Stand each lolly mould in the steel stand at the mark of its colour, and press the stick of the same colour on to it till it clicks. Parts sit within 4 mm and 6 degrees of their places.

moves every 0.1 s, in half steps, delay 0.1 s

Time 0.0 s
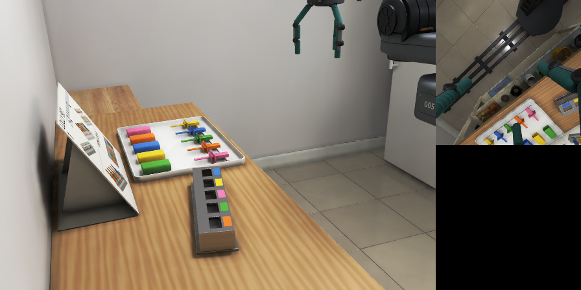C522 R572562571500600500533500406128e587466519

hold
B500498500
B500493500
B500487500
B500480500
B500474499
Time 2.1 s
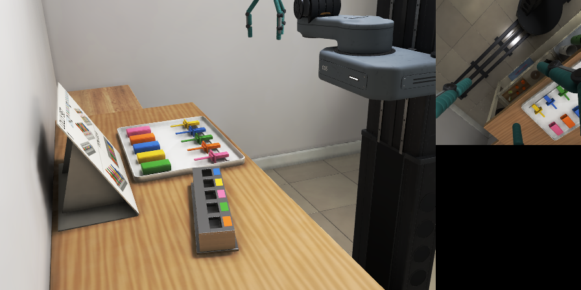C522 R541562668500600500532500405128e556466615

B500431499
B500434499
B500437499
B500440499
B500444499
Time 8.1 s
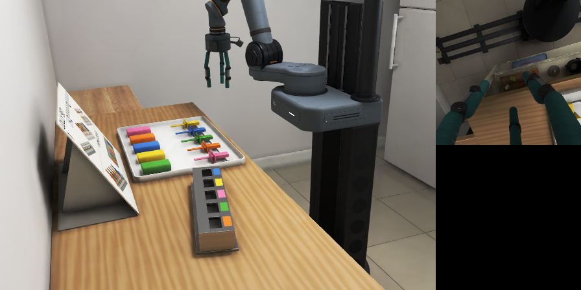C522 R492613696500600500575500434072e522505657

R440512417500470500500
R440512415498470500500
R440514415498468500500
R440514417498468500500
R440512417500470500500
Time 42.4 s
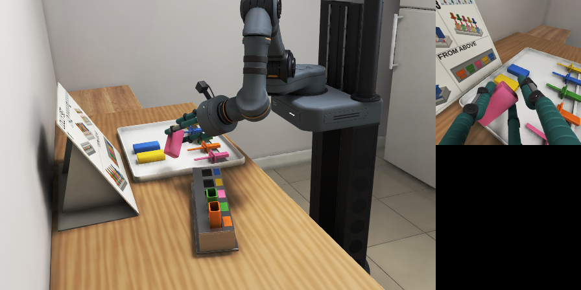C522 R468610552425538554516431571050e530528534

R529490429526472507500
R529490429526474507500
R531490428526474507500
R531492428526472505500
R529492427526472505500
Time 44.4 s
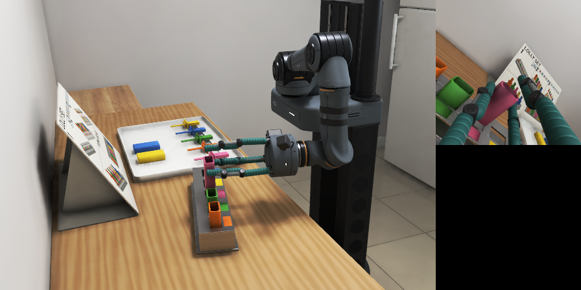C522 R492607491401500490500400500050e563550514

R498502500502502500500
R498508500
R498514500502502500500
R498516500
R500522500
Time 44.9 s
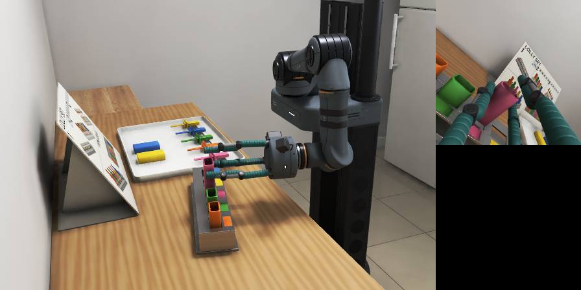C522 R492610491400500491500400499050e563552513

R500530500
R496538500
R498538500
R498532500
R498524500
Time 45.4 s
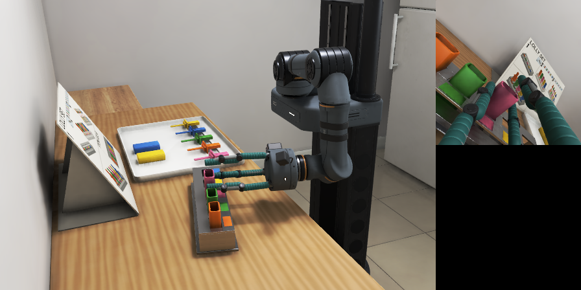C522 R492618491400500491500400499050e563561510

R498516500
R498508500
R498504500
hold
hold
R498502500502500500510
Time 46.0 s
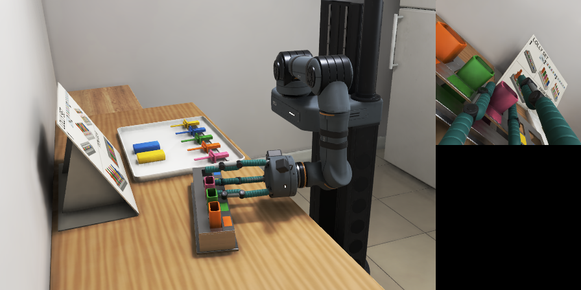C522 R492621491400501491500400499050e563563510

R498502500502500500508
hold
hold
hold
hold
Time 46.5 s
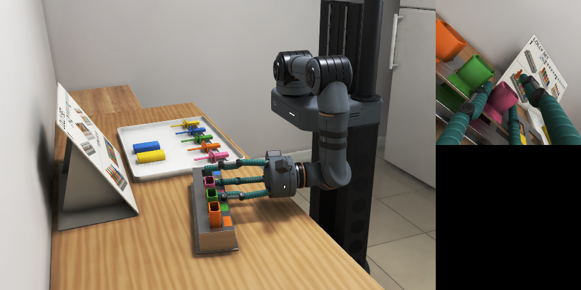C522 R492621491400501491500400498058e563563510

R524490501
R544478504498500500500
R544472506492506498500
R529472515486516497513
R517472525480522497500
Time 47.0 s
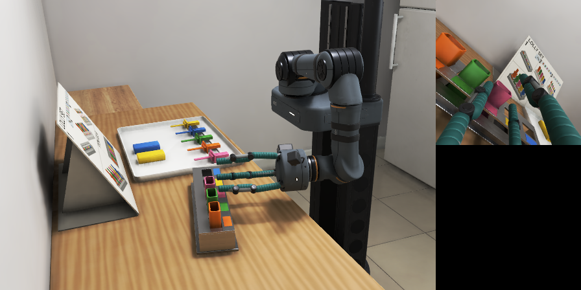C522 R500616493400502496498400504059e570557511

R510472536476526495500
R500476544474528495500
R490484549474528495500
R484492549474528495500
R480494549474528495500
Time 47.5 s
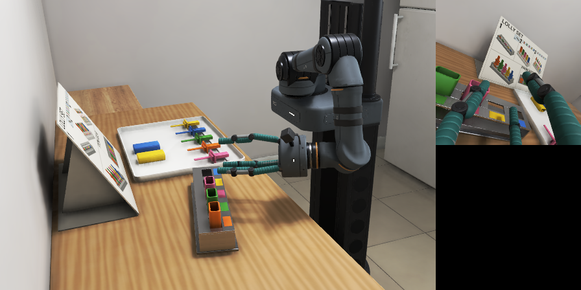C522 R499611505402509520498404529071e567550513

R478498549474528495500
R478500547474528495500
R476502545474528495500
R476502545474528495500
R474504547474528495500
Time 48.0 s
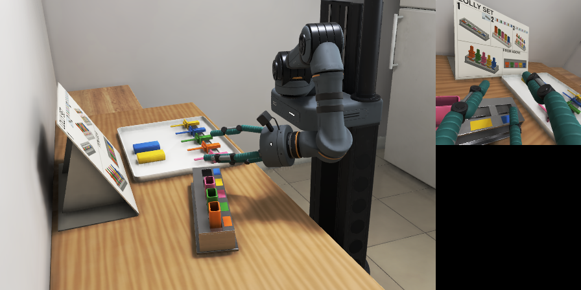C522 R493611518411521541504415552071e556543516

R474504545474528493500
R474506543474528493500
R474506543474526495500
R474508543474526495500
R476508541474528495500
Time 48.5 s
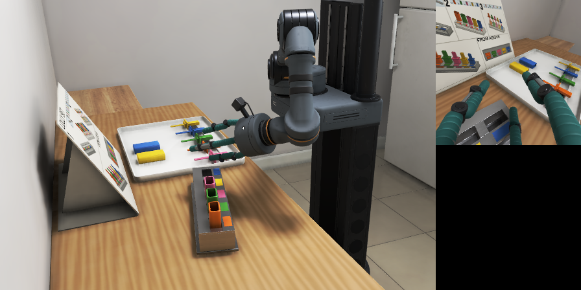C522 R486612530426538555516430570071e543535523

R474508541472528493500
R474508541472528493500
R474508541474528495500
R472510539474526495500
R472510539474526493500
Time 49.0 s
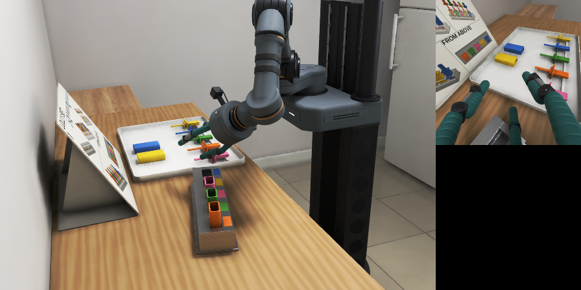C522 R479615541443556560533449579071e529527534

R474510539474528493500
R474510539474528495500
R472510539474526495500
R472510537474526493500
R472510537474528493500
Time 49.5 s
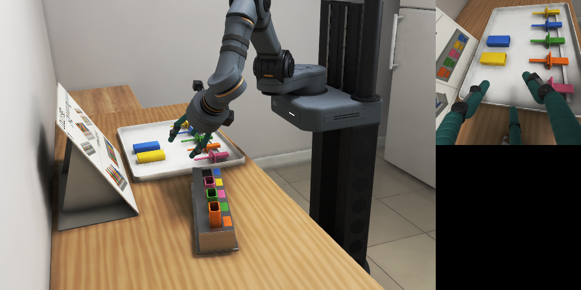C522 R471618552462574556552467579071e517521548

R474512537472528495500
R474512537472526495500
R472510535474526495500
R470512535474526493500
R472512535472526493500
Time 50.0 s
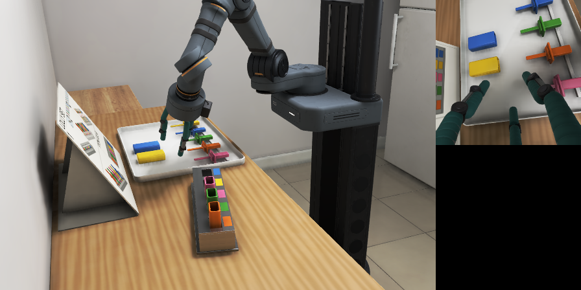C522 R463621562480588543570483569071e506516564

R472512535472528495500
R472512535474528495500
R472512535474526495500
R470514533472526495500
R472514533472528493500
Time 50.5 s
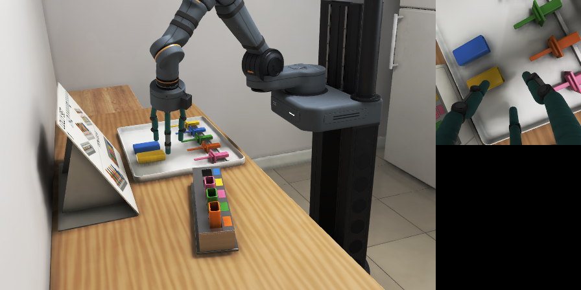C522 R455625571493597522586495551071e498514581

R473512529472528493500
R477512523474526495500
R483512517478520497500
R490510510484516497500
R496504506492508498500
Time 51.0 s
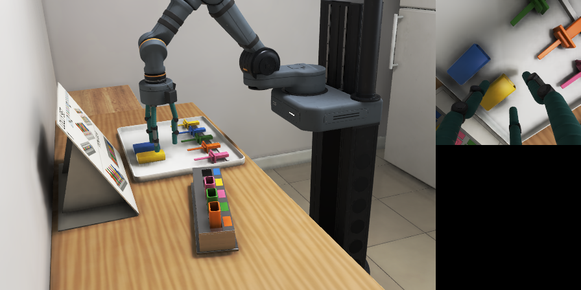C522 R450628577500600501595499532071e491515594

hold
hold
hold
R502516500
R504532500
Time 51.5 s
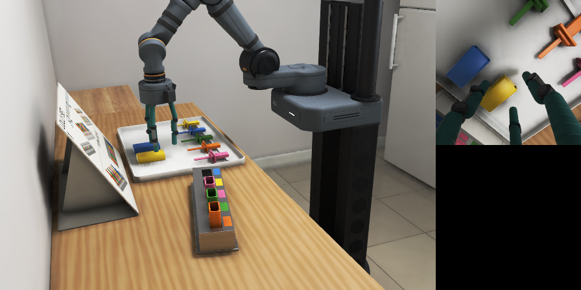C522 R450629578500600500595500531071e490515594

R504536498
R502534498
R500524500
R500514500498500500500
R500506502
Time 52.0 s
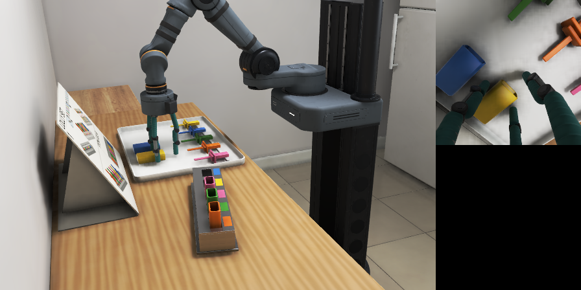C522 R450637577500600500595500531071e486519593

hold
R500500500
R500500498500500500478
hold
hold
hold
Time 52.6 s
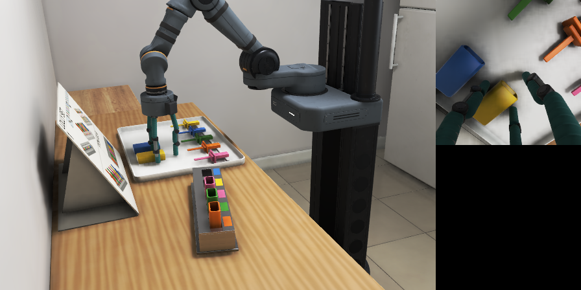C522 R450637577500600500595500531065e486519593

hold
hold
hold
hold
R500492500508492502460
R502482500514486503460
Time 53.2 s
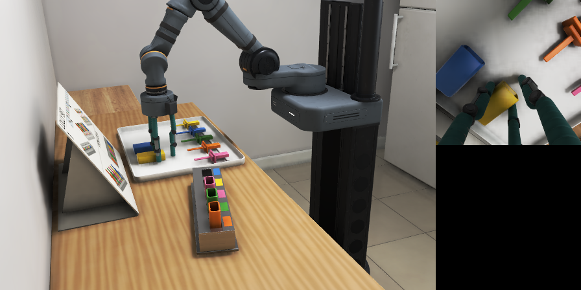C522 R450637578500600500595500532052e487519592

R506474492520480505460
R507472488526474505500
R511470481528472507500
R515470477528474507500
R517472475528474507500
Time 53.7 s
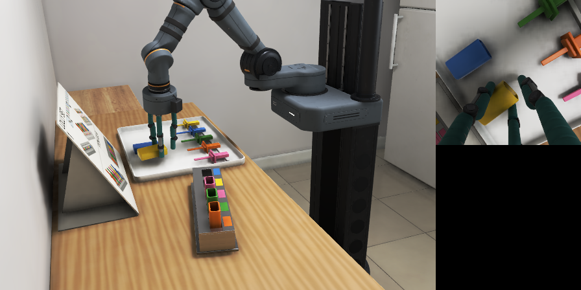C522 R452630574493598520585495552051e495516581

R517472473528472507500
R517476471528472505500
R517478469528474505500
R519478469528474507500
R519478469528472507500
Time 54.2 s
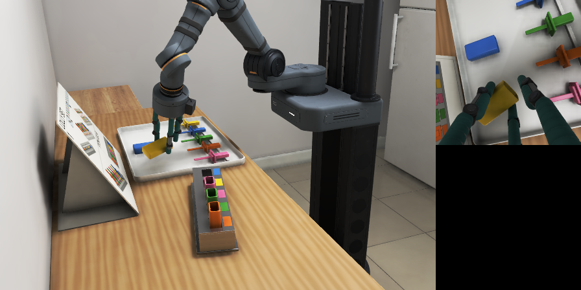C522 R457623567480589541570484569050e503517566

R519480469528472507500
R519482469526474507500
R518482467526474507500
R520482467528474505500
R520482467528474505500
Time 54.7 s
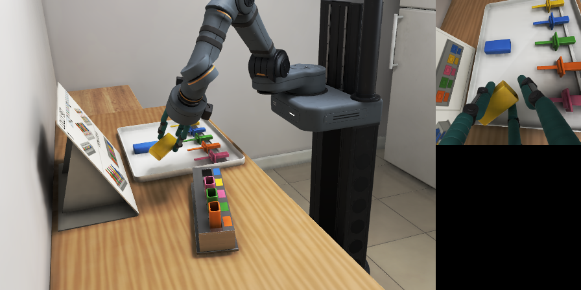C522 R462617558462574555552468579050e513520552

R518484465526472507500
R518484467526472507500
R520484467526474507500
R520484465526474505500
R520486463528474505500
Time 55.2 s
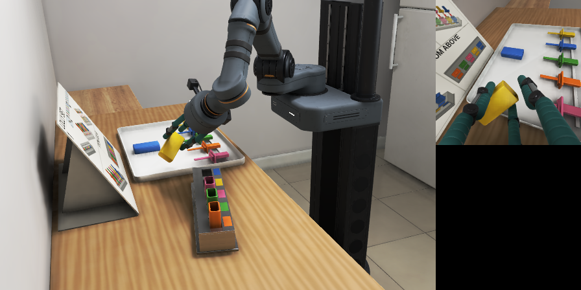C522 R468613549443557560533450580050e523525539

R520486463528472507500
R518486463526472507500
R520486465526474507500
R520488465526474507500
R520488463526472505500
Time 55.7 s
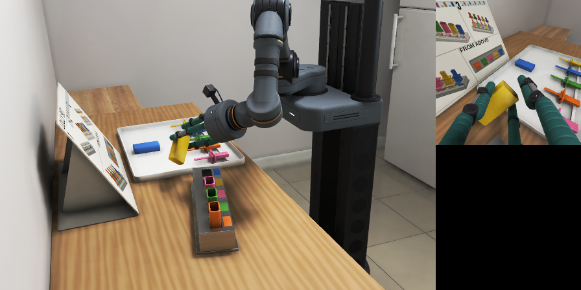C522 R473609539426538555517431571050e535531529

R520488463526472505500
R520490463526474507500
R522490461526474507500
R522492461526472505500
R520492461526472505500
